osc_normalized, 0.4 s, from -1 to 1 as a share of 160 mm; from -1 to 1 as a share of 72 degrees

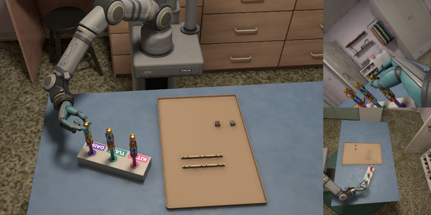R 605 -248 1013, 51 86 -5, 86 -51 0, 4, tips 13 28 105, 13 53 105, 5 36 62. Base. Camera 1371 -81 1852, -70 5 -71, 8 100 0

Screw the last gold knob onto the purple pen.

[-0.005, 0.016, 0.008, -0.001, -0.010, -0.461, 1.00, 0.008, 0.045, -0.018, 0.005, -0.028, -0.010, 0.002, 0.000, -0.015, 0.000, 0.000, 0.000]
